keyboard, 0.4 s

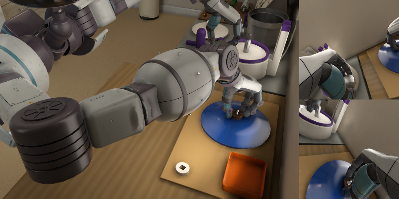R 273 613 686, 0 100 0, 95 0 31, 32, tips 22 29 154, 29 81 155, 6 81 155. L 260 520 949, 0 100 0, -98 0 20, 39, tips 22 -28 153, 31 -86 154, 6 -87 155. Base. Camera 676, 0 64 77, 100 1 0

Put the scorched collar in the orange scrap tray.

R> r39 s2 q1 x17 thumb 1 5 -1 index 0 -4 -1 middle 0 -2 -1 L> x15
